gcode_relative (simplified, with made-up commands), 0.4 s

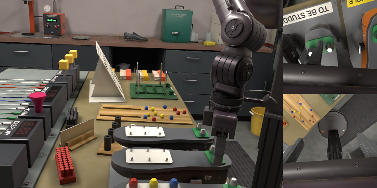R 376 23 589, 0 0 -100, 0 -100 0, 110. L -65 691 153, 0 1 -100, -34 94 0, 27. Base. Camera -238 1269 487, 54 -78 -32, -81 -58 5

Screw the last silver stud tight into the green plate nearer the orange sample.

T2 G91 G1 X0.2 Y-0.4 Z0.1 A-0.1 B0.1 C46.2 S27.1
